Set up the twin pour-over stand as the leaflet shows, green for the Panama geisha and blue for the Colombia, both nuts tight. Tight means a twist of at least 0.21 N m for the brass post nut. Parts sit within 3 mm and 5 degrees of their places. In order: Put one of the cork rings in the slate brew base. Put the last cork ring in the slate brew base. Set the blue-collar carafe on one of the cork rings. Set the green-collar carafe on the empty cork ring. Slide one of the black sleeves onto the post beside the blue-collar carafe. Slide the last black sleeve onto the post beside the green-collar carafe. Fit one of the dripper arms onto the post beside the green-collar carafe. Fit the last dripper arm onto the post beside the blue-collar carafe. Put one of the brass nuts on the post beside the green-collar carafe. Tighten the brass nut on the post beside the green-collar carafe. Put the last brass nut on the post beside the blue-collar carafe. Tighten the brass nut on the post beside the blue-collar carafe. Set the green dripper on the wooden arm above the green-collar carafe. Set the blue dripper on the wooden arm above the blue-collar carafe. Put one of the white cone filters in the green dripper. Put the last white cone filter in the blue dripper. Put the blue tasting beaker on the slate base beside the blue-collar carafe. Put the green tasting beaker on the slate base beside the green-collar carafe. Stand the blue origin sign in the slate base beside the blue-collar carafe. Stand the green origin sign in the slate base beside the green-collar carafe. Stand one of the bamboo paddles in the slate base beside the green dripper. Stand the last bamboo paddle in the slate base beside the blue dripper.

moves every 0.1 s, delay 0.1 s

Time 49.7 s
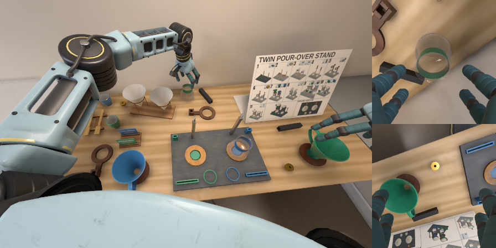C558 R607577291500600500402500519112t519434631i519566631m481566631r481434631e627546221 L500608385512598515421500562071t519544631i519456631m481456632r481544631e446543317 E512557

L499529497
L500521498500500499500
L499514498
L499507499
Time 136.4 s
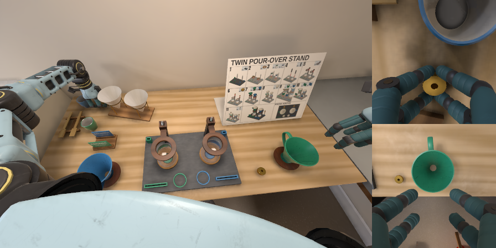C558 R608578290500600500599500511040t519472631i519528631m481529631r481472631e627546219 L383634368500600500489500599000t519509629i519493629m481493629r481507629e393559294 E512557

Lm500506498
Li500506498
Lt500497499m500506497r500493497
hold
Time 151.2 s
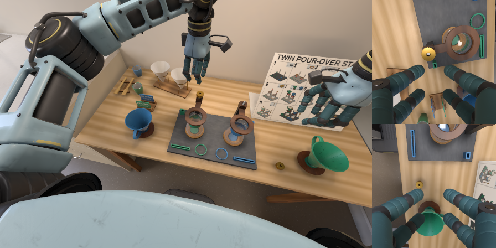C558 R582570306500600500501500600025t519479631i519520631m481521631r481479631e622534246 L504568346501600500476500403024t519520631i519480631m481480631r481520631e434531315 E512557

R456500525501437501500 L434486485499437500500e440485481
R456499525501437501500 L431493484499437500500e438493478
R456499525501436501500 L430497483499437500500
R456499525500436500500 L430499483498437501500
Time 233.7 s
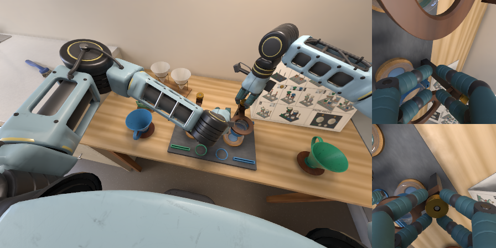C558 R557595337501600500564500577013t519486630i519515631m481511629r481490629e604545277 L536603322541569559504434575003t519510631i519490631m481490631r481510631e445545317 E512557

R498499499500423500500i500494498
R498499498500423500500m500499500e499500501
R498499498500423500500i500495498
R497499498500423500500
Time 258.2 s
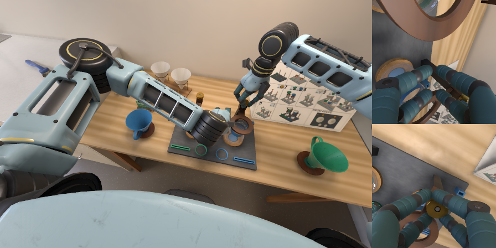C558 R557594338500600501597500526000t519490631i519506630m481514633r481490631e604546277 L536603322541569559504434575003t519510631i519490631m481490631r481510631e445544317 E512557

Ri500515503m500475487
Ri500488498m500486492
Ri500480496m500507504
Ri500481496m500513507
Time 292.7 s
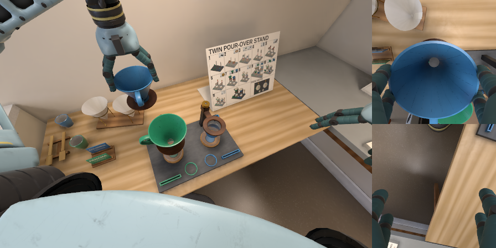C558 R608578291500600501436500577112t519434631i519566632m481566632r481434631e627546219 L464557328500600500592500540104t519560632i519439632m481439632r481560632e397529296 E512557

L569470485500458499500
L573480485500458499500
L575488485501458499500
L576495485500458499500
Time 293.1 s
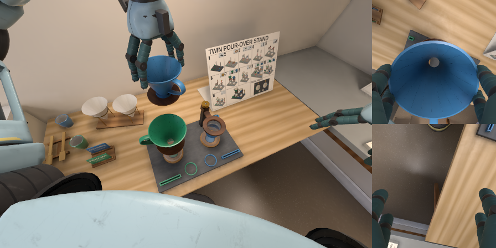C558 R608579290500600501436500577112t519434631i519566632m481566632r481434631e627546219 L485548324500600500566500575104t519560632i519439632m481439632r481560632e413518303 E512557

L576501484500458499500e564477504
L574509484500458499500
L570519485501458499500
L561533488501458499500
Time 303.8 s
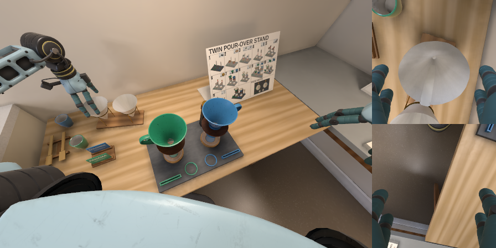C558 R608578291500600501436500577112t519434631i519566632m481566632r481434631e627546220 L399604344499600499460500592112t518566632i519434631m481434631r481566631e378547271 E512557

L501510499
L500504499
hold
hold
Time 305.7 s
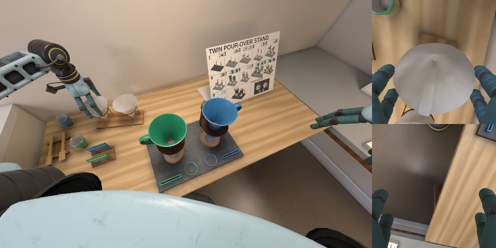C558 R608578291500600501436500577112t519434631i519566632m481566632r481434631e627546220 L399605344499600499460500592100t518559632i519442631m481442632r481558632e378548270 E512557

L502459498
L507445496
L512435493
L519430490
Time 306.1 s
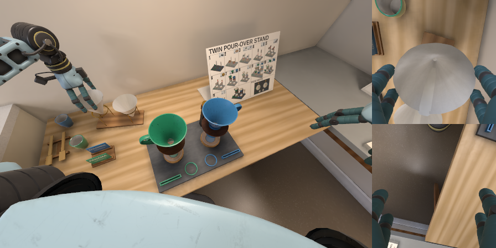C558 R608578291500600501436500577112t519434631i519566632m481566632r481434631e627546220 L401591343500600500460500592100t518559632i519442631m481443632r481558632e378546271 E512557

L525428486e505482509
L529428483e506479510
L533429481e508474513
L537432479499501500500e510470513
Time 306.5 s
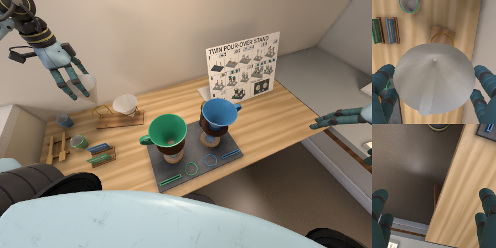C558 R608579291500600500436500577112t519434631i519566632m481566632r481434631e627546220 L409569339500600501460499592100t518559632i519442631m481443632r481558632e379541274 E512557

L541436477e511464510
L547443474e513460508
L552451471e514460506
L559462467
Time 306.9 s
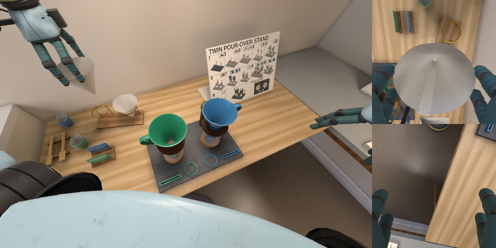C558 R608578291500600500436500577112t519434631i519566632m481566632r481434631e627546220 L421552333499600500461499592100t518559632i519442631m481443632r481558632e382533276 E512557

L563472465
L567483463
L569491462
L570496461e523468509
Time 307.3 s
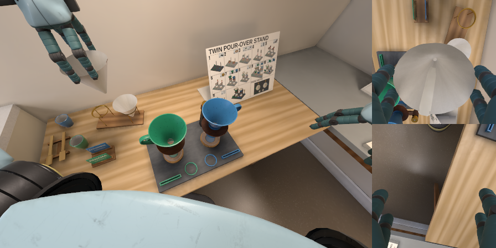C558 R608578291500600501436500577112t519434631i519566632m481566632r481434631e627546220 L440544323498600500461499592100t518559632i519442631m481443632r481558632e386522278 E512557

L571499461e527466509
L571501461e532464509
L570505461e536465510
L568513463
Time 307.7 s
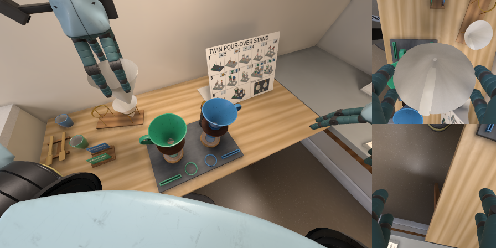C558 R608578291500600500436500577112t519434631i519566632m481566632r481434631e627546220 L462543312498600500461499592100t518559632i519442631m481443632r481558632e394512281 E512557

L563522465
L552537471
L539549478t500497501m500502500
L524558485500501498500
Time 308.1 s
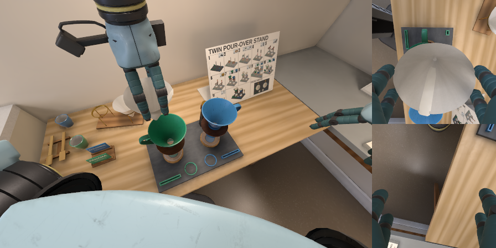C558 R608579291500600501436500577112t519434631i519566632m481566632r481434631e627546220 L481550302498600500461499592100t518558632i519442631m481443632r481558632e406503285 E512557

L512560491e509506514
L504553495e505507511
L501543497
L500530498
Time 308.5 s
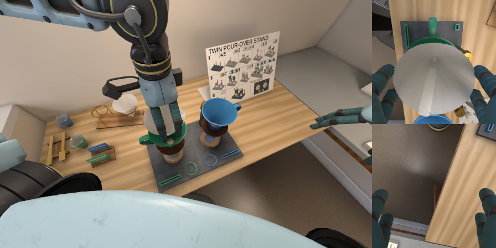C558 R608578291500600501436499577112t519434631i519566632m481566632r481434631e627546220 L485568299498600500462499592100t518558632i519442631m481442631r481558632e411503290 E512557

L499519499
hold
hold
L499501499
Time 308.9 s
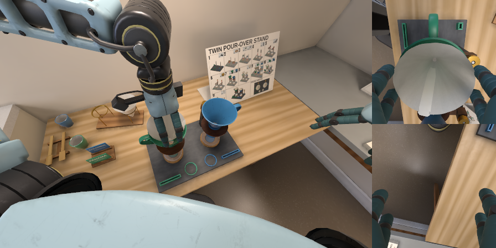C558 R608578291500600501436499577112t519434631i519566632m481566632r481434631e627546220 L486574299499600500462500592100t518558632i519442631m481442631r481558632e411504292 E512557

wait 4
L498500499
hold
hold
hold
L498502499
L498505498
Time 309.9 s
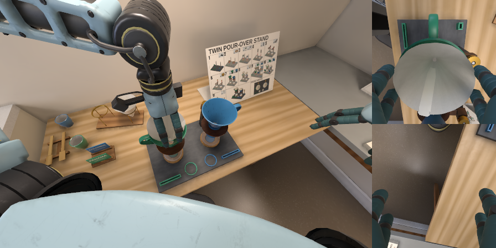C558 R608578291500600501436499577112t519434631i519566632m481566632r481434631e627546220 L485574299499600500462500592100t518558632i519442631m481442631r481558632e411505292 E512557

L498508498
L499510498
L499509499
L499507499
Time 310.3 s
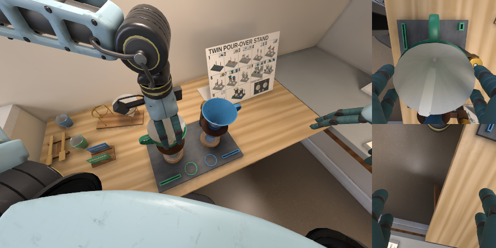C558 R608578291500600501436499577112t519434631i519566632m481566632r481434631e627546220 L485577299499600500462500592100t518558632i519442631m481442631r481558632e411505292 E512557

L499504499
hold
L499501499
hold
hold
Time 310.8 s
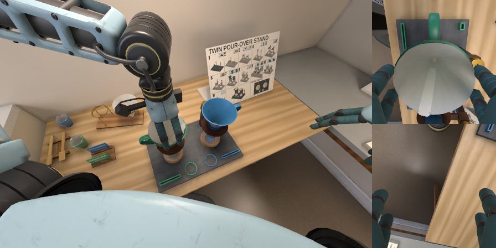C558 R608578291500600501436499577112t519434631i519566632m481566632r481434631e627546220 L485578299499600500462500592100t518558632i519442631m481442631r481558632e411505293 E512557

Lt500499500i500502500m500501500r500498500
Lt500501500i500501500m500501500r500499500
Lt500502500i500498500m500498500r500502500
Lt500504500i500496500m500496500r500505500
Lt500506500i500493500m500492500r500507500
hold
Lm500496500
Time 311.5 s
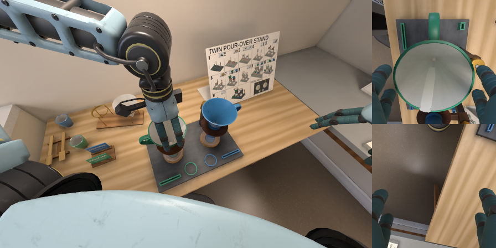C558 R608578291500600501436499577112t519434631i519566632m481566632r481434631e627546220 L485578299499600500462500592111t518564632i519437631m481437631r481563632e411505293 E512557

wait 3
L499498499
L499496499
L499488499
L499478499
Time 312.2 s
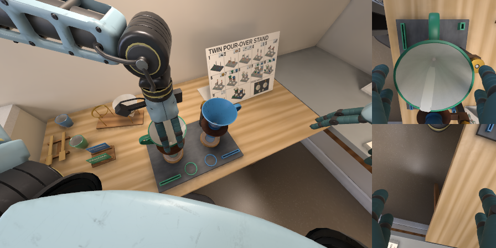C558 R608578291500600501436499577112t519434631i519566632m481566632r481434631e627546220 L485578299499600500462500592112t518565632i519434631m481434631r481566631e411505293 E512557

L499471499
L499471499
L499477499
hold
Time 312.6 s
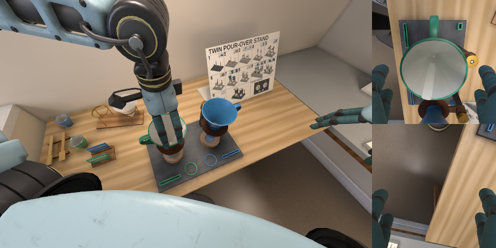C558 R608578291500600501436499577112t519434631i519566632m481566632r481434631e627546220 L485570299500600500462500592112t518565632i519434631m481434631r481566631e410504290 E512557

hold
hold
hold
L495499502
L491499506
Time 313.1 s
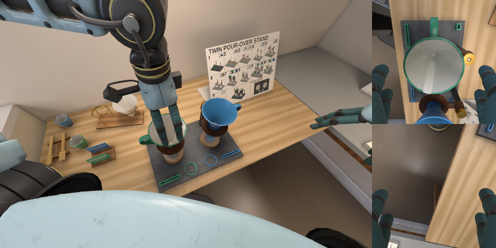C558 R608578291500600501436499577112t519434631i519566632m481566632r481434631e627546220 L485567299499600500462500592112t518565632i519434631m481434631r481566631e410504290 E512557

L482500515
L472500523e477514495
L461500533500499500500e470520492
L453500540e467524490
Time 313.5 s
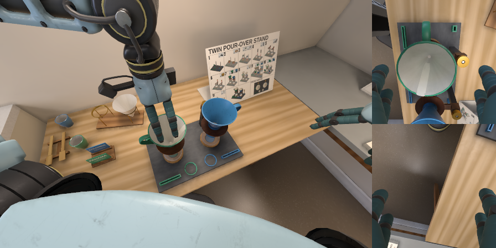C558 R608578291500600501436499577112t519434631i519566632m481566632r481434631e627546220 L481567303500600500462500592112t518565632i519434631m481434631r481566631e406506290 E512557

L448500545
L445501548
L444503549
L443506549
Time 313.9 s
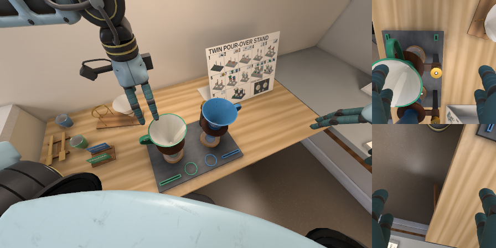C558 R608578291500600501436499577112t519434631i519566632m481566632r481434631e627546220 L465567318501600499461501592112t518565632i519434631m481434631r481566631e394517286 E512557

L444512548
L446519546501499501500
L449529543
L453538540
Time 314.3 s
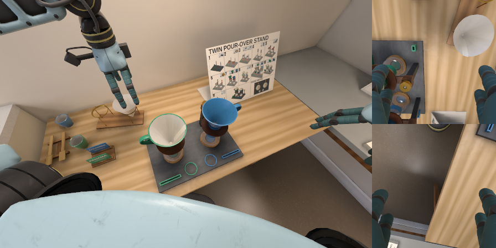C558 R608578291500600501436499577112t519434631i519566632m481566632r481434631e627546219 L448571333501600499461501592112t518565632i519434631m481434631r481566631e389525284 E512557

L458546536e492527503
L463550531
L470549524
L477544518e497520503
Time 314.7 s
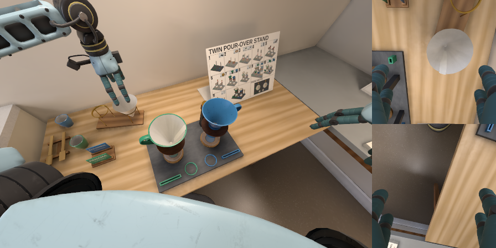C558 R608578291500600501436499577112t519434631i519566632m481566632r481434631e627546219 L437583343501600499461501592112t518565632i519434631m481434631r481566631e387531285 E512557

L485534511e499516504
L492524506
L496513503
hold
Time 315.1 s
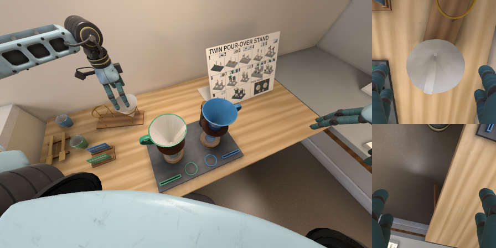C558 R608578290500600501436499577112t519434631i519566632m481566632r481434631e627546219 L431596348500600499461501592112t518565632i519434631m481434631r481566631e386537286 E512557

hold
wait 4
L501499499
hold
hold
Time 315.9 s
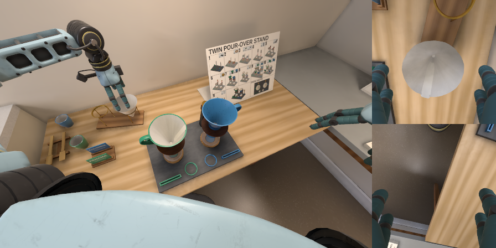C558 R608579291500600501436500577112t519434631i519566632m481566632r481434631e627546219 L430597348500600500461500592112t518565632i519434631m481434631r481566631e386537286 E512557

hold
hold
L500507498
L500514498
L500522498
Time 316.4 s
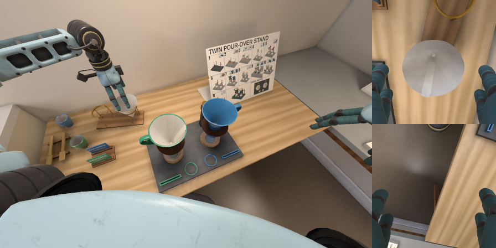C558 R608579291500600501436500577112t519434631i519566632m481566632r481434631e627546219 L431597348500600500461500592112t518565632i519434631m481434631r481566631e386537286 E512557

L501526499
L501523499
L500518499500499499500
hold
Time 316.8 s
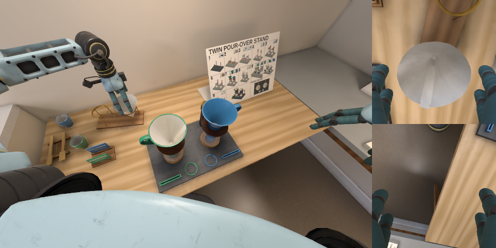C558 R608579291500600501436500577112t519434631i519566632m481566632r481434631e627546219 L431605348500600500460500592112t518565632i519434631m481434631r481566631e386539287 E512557

hold
hold
L500500499
hold
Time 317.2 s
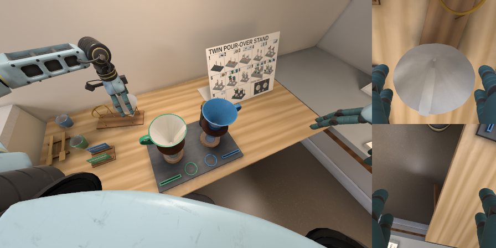C558 R608579290500600501436500577112t519434631i519566632m481566632r481434631e627546219 L431607348501600500460501592112t518565632i519434631m481434631r481566631e386539287 E512557

hold
Lt500489500i500512500m500512500r500489500
hold
Lt500490499i500511499r500490499
Lt500498500i500500499m500503500r500497500
Lt500499501i500504502m500503502
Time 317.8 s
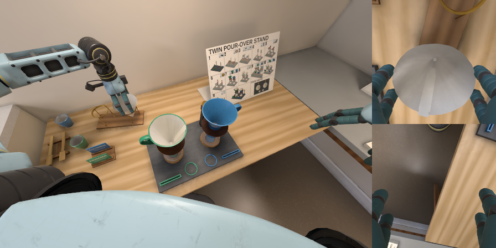C558 R608579291500600501436500577112t519434631i519566632m481566632r481434631e627546219 L431607348501600500460501592099t518557631i519442630m481442631r481558631e386539287 E512557

Lr500498502
Lt500499501
hold
hold
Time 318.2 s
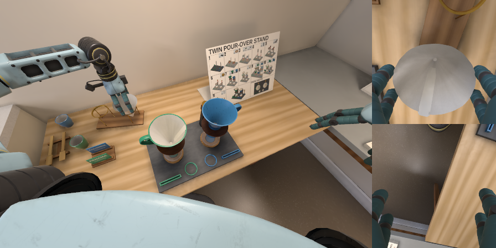C558 R608579291500600501436500577112t519434631i519566632m481566632r481434631e627546219 L431607348501600500460501592100t518558632i519442632m481442632r481558632e386539287 E512557

hold
L500495499
L500489499
L500475499
L500461499
L500446499
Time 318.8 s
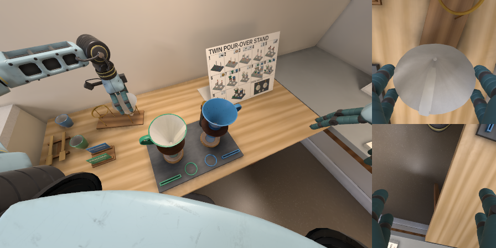C558 R608579290500600501436500577112t519434631i519566632m481566632r481434631e627546219 L431604348501600500460501591100t518558632i519442632m481442632r481559632e386539286 E512557

L500436499e503483499
L500429499e505479500
L500425499
L501424498
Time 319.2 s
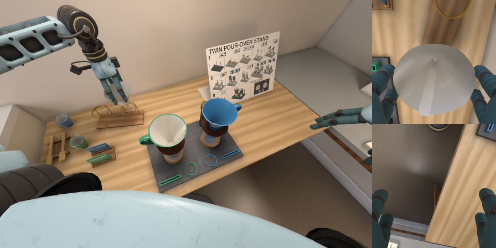C558 R608578290500600501436500577112t519434631i519566632m481566632r481434631e627546219 L431586348501600500460500592100t518558632i519442632m481442632r481559632e386535285 E512557

L504424497499501501500
L511427495i500502501m500502500
L521431492
L534440488e523468510
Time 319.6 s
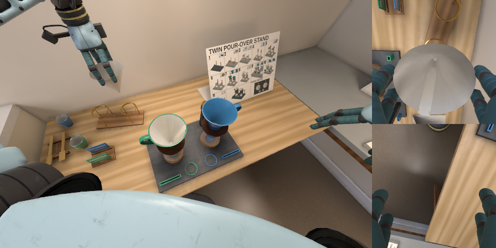C558 R608578291500600501436500577112t519434631i519566632m481566632r481434631e627546219 L433560347500600500460500592100t518558632i519442632m481442632r481558632e391525288 E512557

L546451483500500500500e525469510
L557465480e527471511
L564477477e529475512
L569488476e531478513
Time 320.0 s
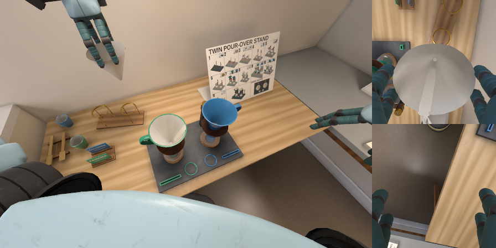C558 R608579291500600501436500577112t519434631i519566632m481566632r481434631e627546219 L444546344500600500460500592100t518558632i519442632m481442632r481558632e397518290 E512557

L571494475e534479514
L572498474500501499500e537480514
L572500474
L572501474
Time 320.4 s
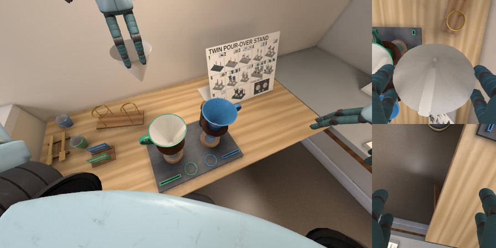C558 R608579290500600501436500577112t519434631i519566632m481566632r481434631e627546219 L466543337499600500460500592100t518558632i519442632m481442632r481558632e407511294 E512557

L572502474
L572503475
L572505474
L572508475e556489507
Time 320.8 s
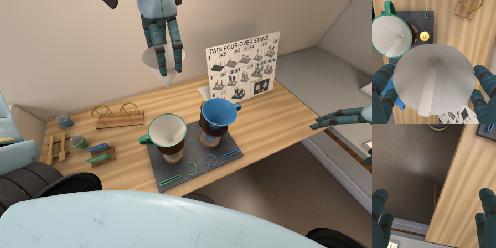C558 R608578290500600501436500577112t519434631i519566632m481566632r481434631e627546219 L488543329499600500461499592100t518558632i519442632m481442632r481558632e420506298 E512557

L571512475e557492505
L569518476e557496504
L564525477e554502504
L554536480e545507505
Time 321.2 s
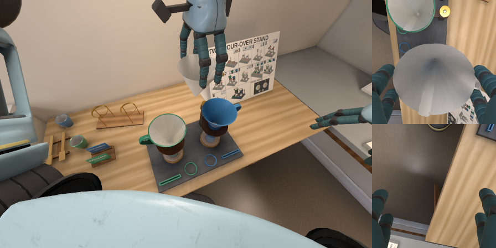C558 R608579290500600501436500577112t519434631i519566632m481566632r481434631e627546219 L510546322499600500461500592100t518558632i519442632m481442632r481558632e438503300 E512557

L542546484
L526553489
L514555494
L505549497
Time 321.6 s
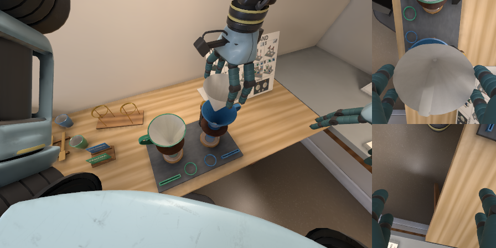C558 R607579291500600501436499577112t519434631i519566632m481566632r481434631e626546220 L525559317499600500461500592100t518558632i519442632m481442632r481558632e450505302 E512557

L501539498500501499500
L500527499
L499517499
hold
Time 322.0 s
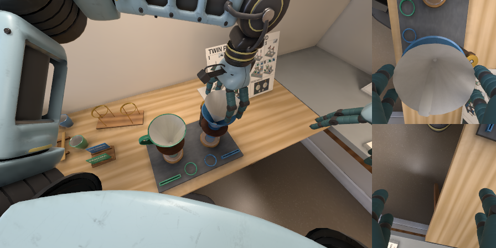C558 R607578290500600501436499577112t519434631i519566632m481566632r481434631e627546219 L527572316500600500462500592100t518558632i519442632m481442632r481558632e451509305 E512557

hold
hold
hold
hold
hold
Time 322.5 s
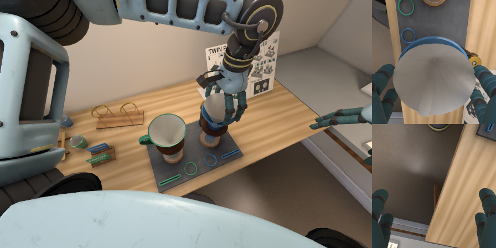C558 R607579290500600501436499577112t519434631i519566632m481566632r481434631e627546219 L527575316500600500462500592100t518558632i519442632m481442632r481558632e451510305 E512557

hold
L498499499
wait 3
L498502499
L498505498
L498508498
L498509498
L499509499
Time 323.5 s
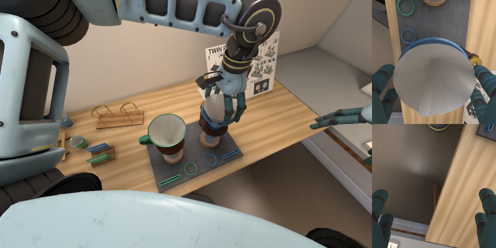C558 R607579290500600501436499577112t519434631i519566632m481566632r481434631e627546219 L526576316500600500462500592100t518558632i519442632m481442632r481558632e451510305 E512557

L499507499
hold
hold
hold
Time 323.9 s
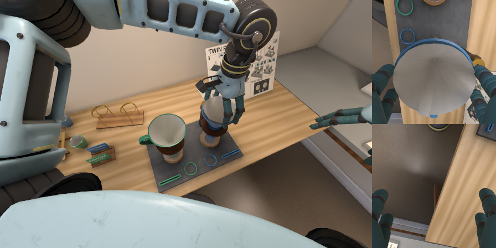C558 R607579290500600501436499577112t519434631i519566632m481566632r481434631e627546219 L526578316500600500462500592101t518558632i519442632m481442632r481558632e451511306 E512557

hold
Lt500499500i500501500m500501500r500499500
Lt500499500i500499500m500499500r500499500
Lt500502500i500498500m500498500r500502500
Lt500505500i500496500m500496500r500505500
Lt500505500m500496500
Lt500504500i500497500m500496500r500504500
